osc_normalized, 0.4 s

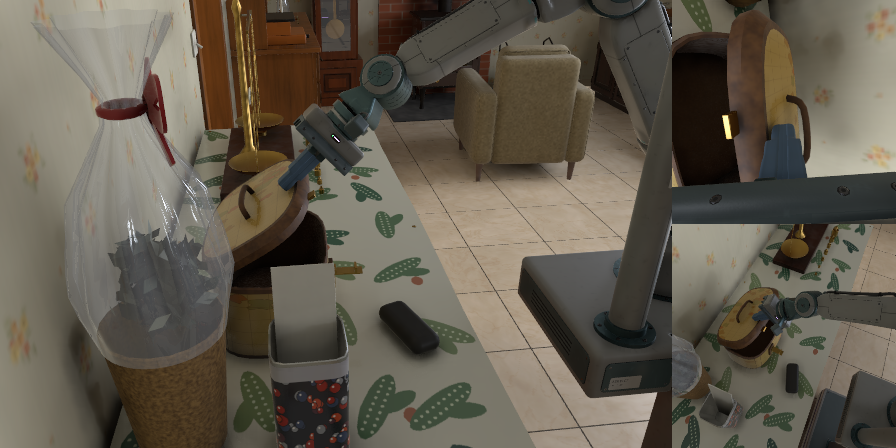R 113 661 1184, -10 74 -66, 4 67 74, 0. Camera -777 665 1561, 88 -8 -46, -10 -99 -2

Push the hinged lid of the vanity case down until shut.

[-0.003, -0.175, -0.367, -0.057, 0.000, -0.003, 0.99]
